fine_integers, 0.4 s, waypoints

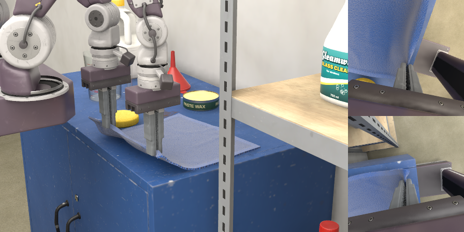R 283 -299 942, -1 0 -100, -100 -8 1, 5. L 272 -88 943, 0 0 -100, -100 -7 0, 4. Camera -282 -1331 1425, 48 81 -33, 86 -52 -2
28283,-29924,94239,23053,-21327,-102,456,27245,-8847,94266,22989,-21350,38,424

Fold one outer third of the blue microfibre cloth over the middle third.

30032,-29879,96296,23122,-21283,-121,407,28905,-8690,96301,22977,-21377,36,41
